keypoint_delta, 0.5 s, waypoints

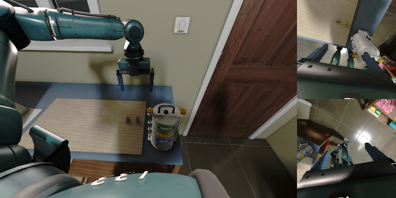R 448 234 0, -1 100 0, 62 1 -78, 110. L -49 303 393, 1 100 -9, 100 -1 -3, 110. Base. Head 23 43. Camera 613, 0 68 73, 100 0 0

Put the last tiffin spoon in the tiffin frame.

R500500500501500500501499500 L455458422499503523499501523 E499500
